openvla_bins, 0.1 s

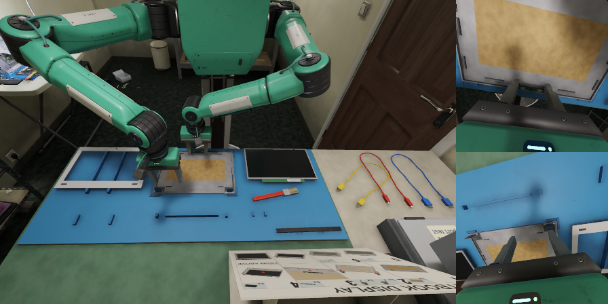R -193 87 655, 3 69 72, -100 4 0, 70. L -123 -1 837, -5 68 73, -100 -1 -6, 55. Base. Camera 640, 5 -69 -72

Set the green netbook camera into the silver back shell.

128 128 128 128 128 128 162 128 128 128 128 128 128 162 128 128 128
